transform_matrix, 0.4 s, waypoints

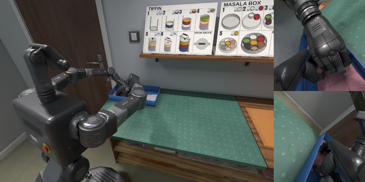R 575 69 801, 7 5 -100, -28 96 3, 48, tips 15 15 125, 21 78 125, 4 78 125, -12 79 122, -28 81 109. L 646 98 801, -2 -4 -100, -36 93 -2, 38, tips 15 -20 124, 21 -73 125, 4 -73 125, -12 -74 122, -27 -76 110. Base. Camera -172 -583 1509, 69 47 -55, 52 -85 -7
right matrix: -0.958 -0.279 0.070 0.575 -0.276 0.960 0.055 0.069 -0.083 0.033 -0.996 0.801; gripper: 0.048; thumb: 0.015 0.015 0.125; index: 0.021 0.078 0.125; middle: 0.004 0.078 0.125; ring: -0.012 0.079 0.122; little: -0.028 0.081 0.109
left matrix: -0.931 -0.365 -0.024 0.646 -0.364 0.931 -0.035 0.098 0.035 -0.024 -0.999 0.801; gripper: 0.038; thumb: 0.015 -0.020 0.124; index: 0.021 -0.073 0.125; middle: 0.004 -0.073 0.125; ring: -0.012 -0.074 0.122; little: -0.027 -0.076 0.110
base: 0.000 0.000 0.000

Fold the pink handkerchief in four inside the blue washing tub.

right matrix: -0.958 -0.280 0.069 0.576 -0.276 0.959 0.055 0.066 -0.082 0.033 -0.996 0.798; gripper: 0.033; thumb: 0.015 0.023 0.125; index: 0.021 0.069 0.125; middle: 0.004 0.070 0.125; ring: -0.012 0.070 0.122; little: -0.028 0.071 0.109
left matrix: -0.931 -0.365 -0.032 0.648 -0.364 0.931 -0.019 0.093 0.037 -0.006 -0.999 0.798; gripper: 0.022; thumb: 0.015 -0.028 0.124; index: 0.021 -0.066 0.125; middle: 0.004 -0.064 0.125; ring: -0.012 -0.063 0.122; little: -0.027 -0.070 0.110
